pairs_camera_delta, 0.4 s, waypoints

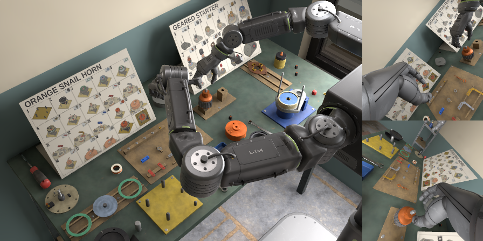R 94 -139 1488, 1 67 74, -93 27 -23, 37, tips 13 15 104, 20 65 105, 5 65 105, -8 34 55, -18 33 49. L -49 -63 1259, 1 67 74, 44 66 -61, 14, tips 13 -21 104, 13 -58 106, 5 -37 62, -8 -34 55, -18 -33 49. Base. Camera 1164, -1 -67 -74

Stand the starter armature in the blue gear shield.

R: position x=-1 y=+8 z=+10 rotation rx=+0.1 ry=+0.0 rz=+0.0 grip=+6 thumb thumb_x=+0 thumb_y=-3 thumb_z=+0 index index_x=+0 index_y=+1 index_z=+1 middle middle_x=+0 middle_y=+2 middle_z=+0 ring ring_x=+0 ring_y=+0 ring_z=+2 little little_x=+0 little_y=-1 little_z=+1 | L: position x=+0 y=+0 z=+0 grip=+1 thumb thumb_x=+0 thumb_y=+0 thumb_z=+0 index index_x=+0 index_y=+0 index_z=+0 middle middle_x=+0 middle_y=+0 middle_z=+0 ring ring_x=+0 ring_y=+0 ring_z=+0 little little_x=+0 little_y=+0 little_z=-1 | base forward=+0 left=+0 turn_left=+0.0
